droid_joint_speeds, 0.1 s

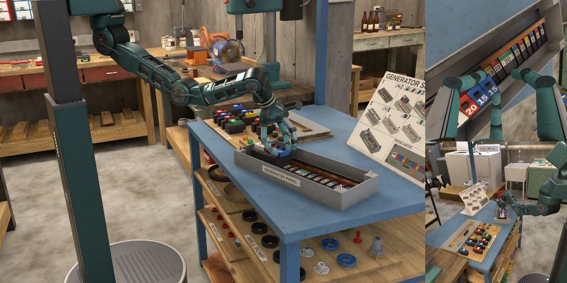R joints 55 52 56 26 -88 83, 463 -520 83, 4 -48 -88, -79 -55 26, 52, tips 0 -31 155, 35 20 153, -27 16 154. Torso joints 602. Base. Camera -309 -1545 576, 42 84 -34, 88 -47 -6

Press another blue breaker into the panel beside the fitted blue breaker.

[0.00, -0.02, 0.05, 0.00, -0.02, 0.01, 0.65, 0.000, -0.008, 0.010, 0.000, 0.000, 0.000, -0.009, 0.009, 0.008, 0.000, 0.000, 0.000, 0.00]
